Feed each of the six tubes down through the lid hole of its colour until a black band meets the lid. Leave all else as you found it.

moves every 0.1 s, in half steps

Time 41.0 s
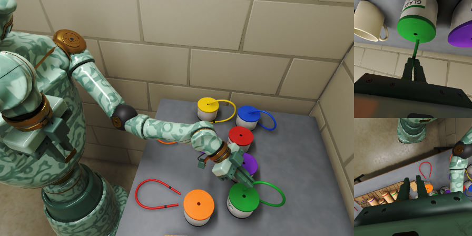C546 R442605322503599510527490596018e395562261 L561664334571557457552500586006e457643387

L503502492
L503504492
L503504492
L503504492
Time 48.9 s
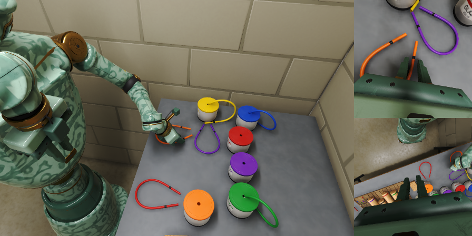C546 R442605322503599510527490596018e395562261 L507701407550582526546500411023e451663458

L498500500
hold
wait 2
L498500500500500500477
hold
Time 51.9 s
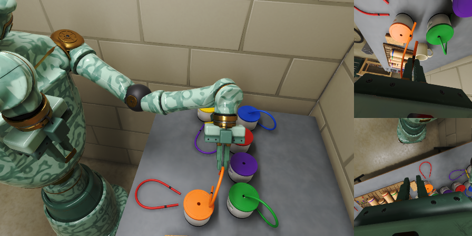C546 R442605322503599510527490596018e395562261 L535651337496578438600499493006e471625392

L456600441493494507500
L442568445
L445530453e456544474
L461510469
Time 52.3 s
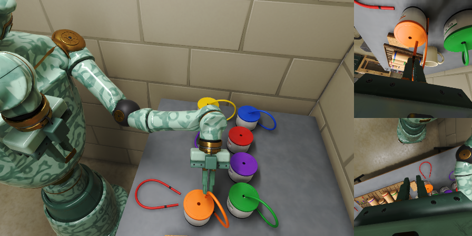C546 R442605322503599510527490596018e395562261 L525663326497577437600500495006e461635384

L482504486
L493502495
hold
L498500500
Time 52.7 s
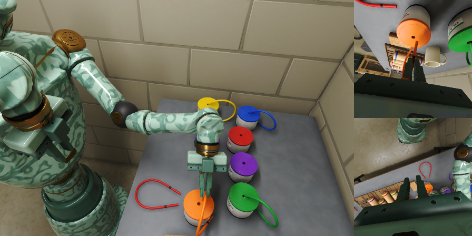C546 R442605322503599510527490596018e395562261 L524664325496577436600500494006e459637384

hold
hold
hold
L498498500
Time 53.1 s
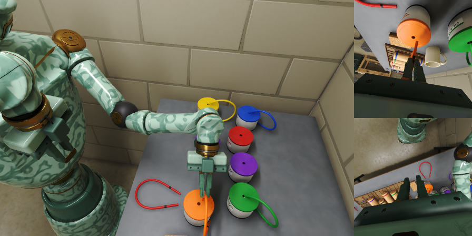C546 R442605322503599510527490596018e395562261 L523664325496577436600500494006e459637384

hold
hold
hold
hold
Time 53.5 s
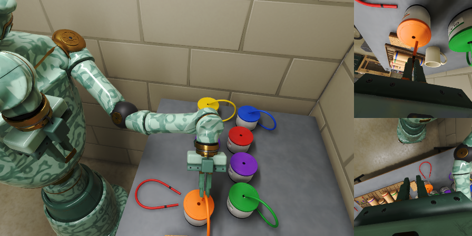C546 R442605322503599510527490596018e395562261 L523664325496577436600500494006e459637383

hold
hold
hold
hold
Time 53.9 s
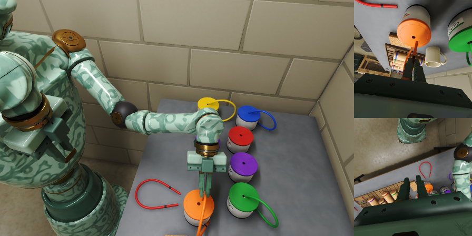C546 R442605322503599510527490596018e395562261 L523664325496577436600500494006e459637383

hold
L498500500
L494500497
L491502495
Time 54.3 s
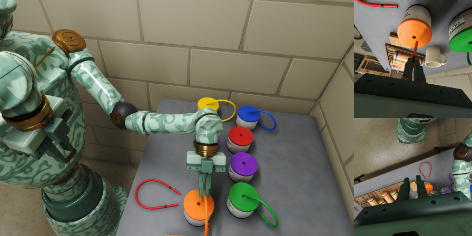C546 R442605322503599510527490596018e395562261 L523664324496577436600500494006e459637383

L491504495
L492504497
L492504497
L492506497
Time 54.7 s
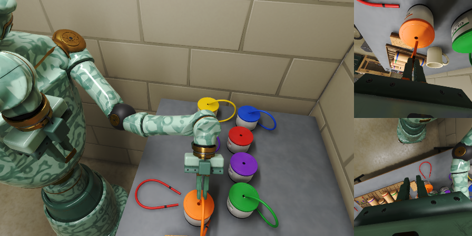C546 R442605322503599510527490596018e395562261 L521665323496577436600500494006e457638383

L494506497
L496508499
L498508500
L498510502
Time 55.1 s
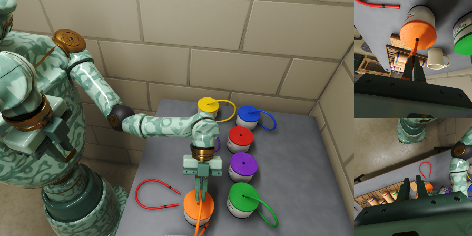C546 R442605322503599510527490596018e395562261 L520667323496577436600500494006e456639382

L501508504
L501508504
L501510504
L499510504502500500500
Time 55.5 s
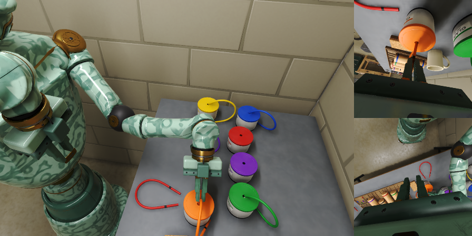C546 R442605322503599510527490596018e395562261 L521669324496577436600500494006e456640383

L498510502
L500510502504500499500
L500510500506500501500
L500508500508500499500
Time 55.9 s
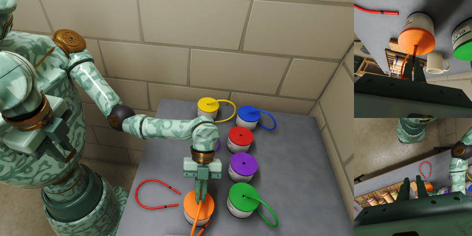C546 R442605322503599510527490596018e395562261 L521672324496579439600501494006e456640383

L498508500508500499500
L498510502508500499500
L500510502508500501500
L500510502508500501500
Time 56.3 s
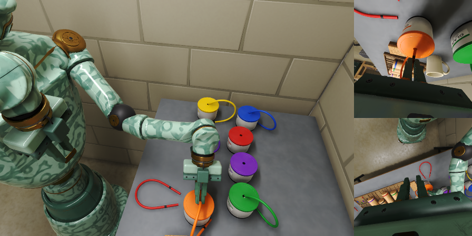C546 R442605322503599510527490596018e395562261 L521674324496583444600501494006e457639382

L498508502508500499500
L498508502508498499500
L498508502508500499500
L500508502508500499500
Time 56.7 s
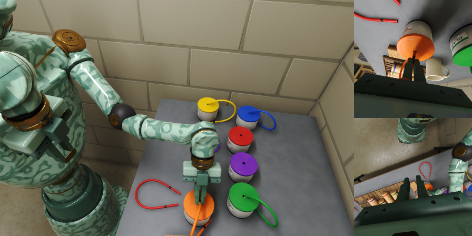C546 R442605322503599510527490596018e395562261 L521676324497586449600501495006e457638382

L501510504508500499500
L499510504508500501500
L499510504508500501500
L501508504508500499500
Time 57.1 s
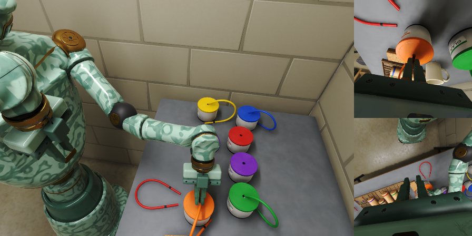C546 R442605322503599510527490596018e395562261 L521678325497589454600501495006e458637382

L501508504508500499500
L498506502512500498500
L498502500516500500500
L498500498514500500500
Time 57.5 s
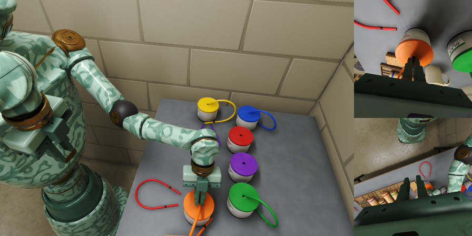C546 R442605322503599510527490596018e395562261 L521679325497593463600501495006e459634382

L500498500
hold
hold
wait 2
L500498500500500500517
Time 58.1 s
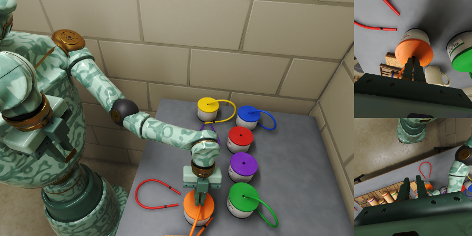C546 R442605322503599510527490596018e395562261 L521680325497593464600501495006e460632381

hold
hold
L498500502
L498496502
